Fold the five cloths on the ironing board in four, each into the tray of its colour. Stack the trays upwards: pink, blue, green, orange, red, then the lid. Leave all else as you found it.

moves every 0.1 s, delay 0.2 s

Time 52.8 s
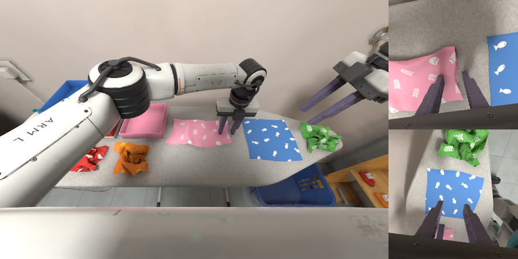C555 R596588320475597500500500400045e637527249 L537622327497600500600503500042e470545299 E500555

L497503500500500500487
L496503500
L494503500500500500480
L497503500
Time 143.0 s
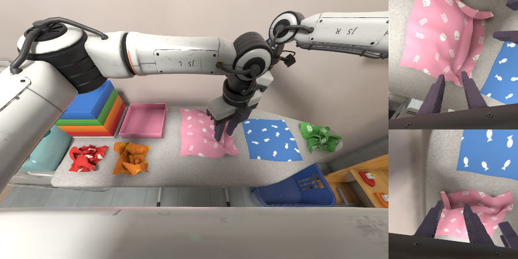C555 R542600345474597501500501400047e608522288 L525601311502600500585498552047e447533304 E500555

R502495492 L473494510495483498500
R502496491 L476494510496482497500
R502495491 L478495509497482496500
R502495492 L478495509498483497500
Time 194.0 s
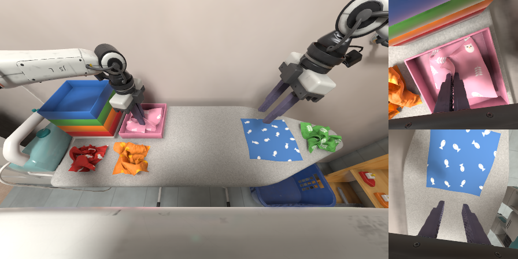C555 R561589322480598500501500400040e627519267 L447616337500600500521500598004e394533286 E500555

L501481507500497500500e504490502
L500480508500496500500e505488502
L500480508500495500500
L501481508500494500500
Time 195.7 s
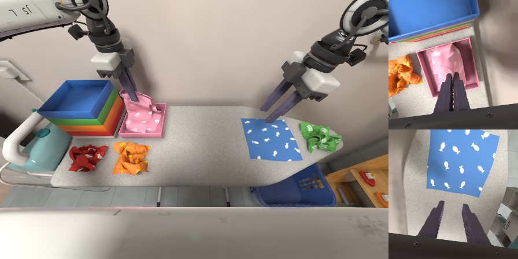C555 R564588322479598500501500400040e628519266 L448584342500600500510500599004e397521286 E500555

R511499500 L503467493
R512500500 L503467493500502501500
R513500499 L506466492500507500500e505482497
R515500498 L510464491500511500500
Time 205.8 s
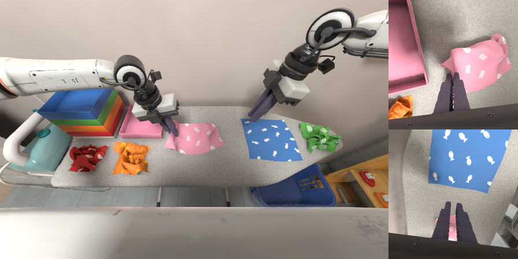C555 R548598326480598499500499400009e619519277 L484613319526597500597474500004e398537290 E500555

R468513502
R472512501
R483507501
R495502500500500501503
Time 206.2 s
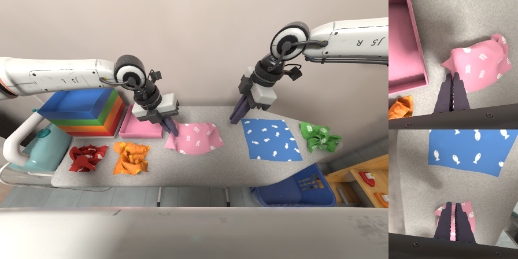C555 R536603326480598499500500400009e610519285 L484613319526597500597474500004e398537290 E500555

R500499500500500501503
R500499500500500500503
R500500500500500500503
R500500500500500500495
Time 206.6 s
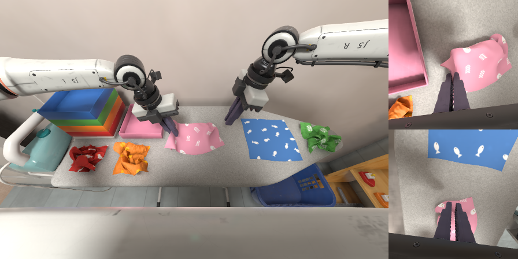C555 R535603326479598499500499400012e609519286 L484613319526597500597474500004e398537290 E500555

hold
hold
hold
R492503503501500498500
R483507507501500496500
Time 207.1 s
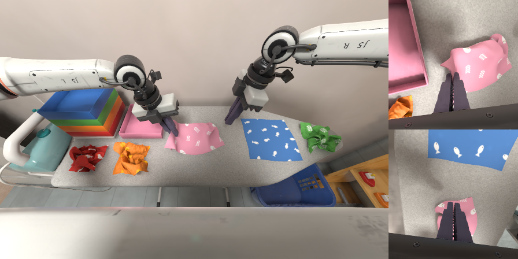C555 R535603326479598499500499400003e610519286 L484613319526597500597474500004e398537290 E500555

R480511509500500495500
R482513508500500495500e470498517
R487515506501500494500
R492517504501500495500
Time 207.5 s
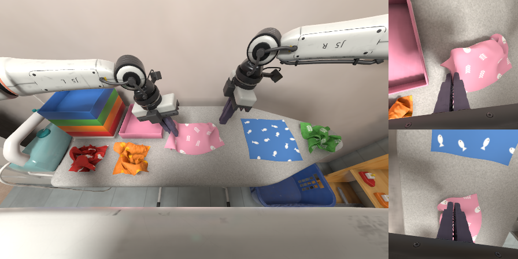C555 R527607330486599500500500400003e598519293 L484613319526597500597474500004e398537290 E500555

R497519502500500497500
R500521501
R500521500
R500519499
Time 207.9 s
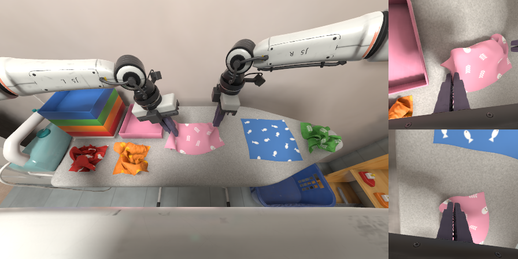C555 R525614331491600500500500400003e592522297 L484613319526597500597474500004e398537290 E500555

R500511500
hold
hold
hold
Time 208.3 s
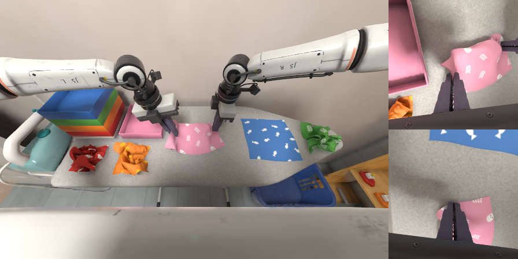C555 R525621331491600500500500400003e592524297 L484613319526597500597474500004e398537290 E500555

hold
R500501500
hold
hold
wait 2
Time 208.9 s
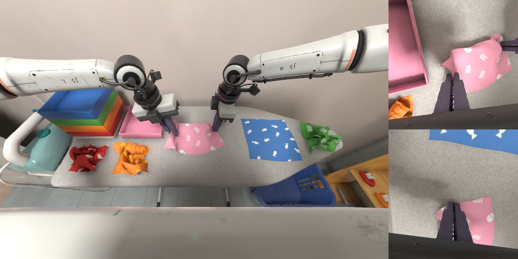C555 R525621331491600500500500400003e592524297 L484613319526597500597474500004e398537290 E500555

hold
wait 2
R504501501
R509501501
R512501501
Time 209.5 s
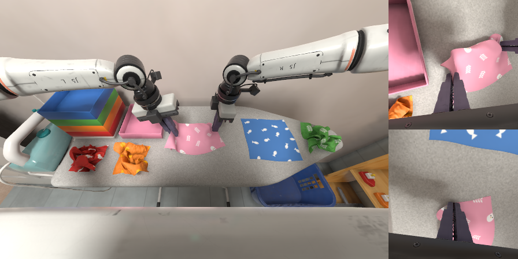C555 R526621331491600500500500400003e592524297 L484613319526597500597474500004e398537290 E500555

R512501502
R512501502
R512501501
R512501501
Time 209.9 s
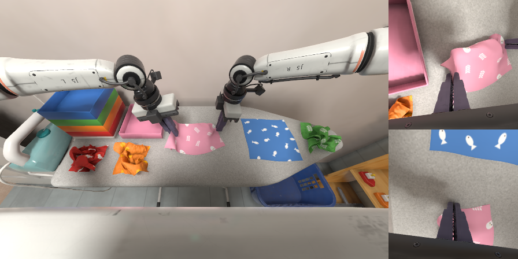C555 R531622331491600500500500400003e596525296 L484613319526597500597474500004e398537290 E500555

R511501502
R512501502
R512501501
R507501500
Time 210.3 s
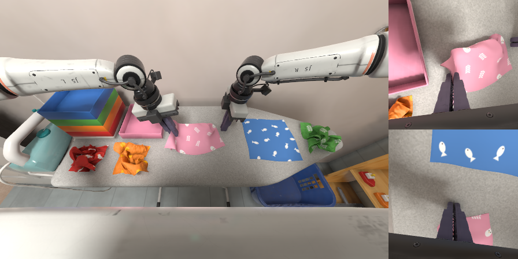C555 R536622332491600500500500400003e600525294 L484613319526597500597474500004e398537290 E500555

R503501500
hold
hold
R500488500
R501475500
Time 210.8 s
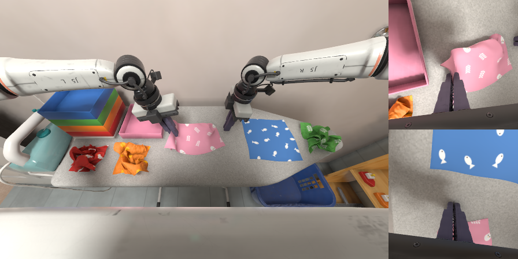C555 R538622332491600500500500400003e601526293 L484613319526597500597474500004e398537290 E500555

R500470498500500503500
R501471495500500507500
R503472492500499508500
R505474490500499507500
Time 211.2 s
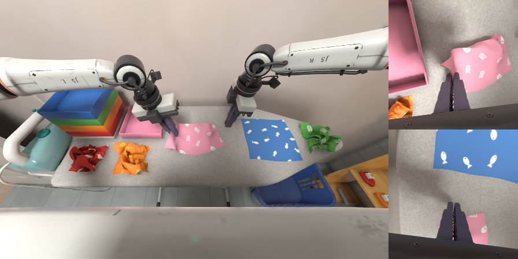C555 R538612332488599500500500400003e606522289 L484613319526597500597474500004e398537290 E500555

R503484493499500504500
hold
hold
R500501500500500500500
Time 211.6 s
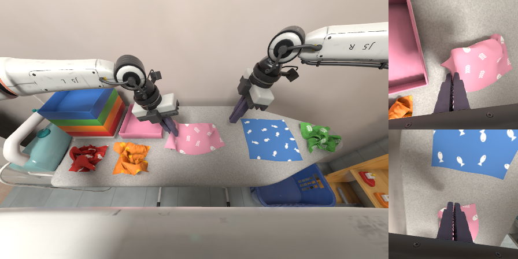C555 R540603328480598500501500400003e612521285 L484613319526597500597474500004e398537290 E500555

R500500500
R499500501500500500508
R491500504500500499500
R482501507500500498518
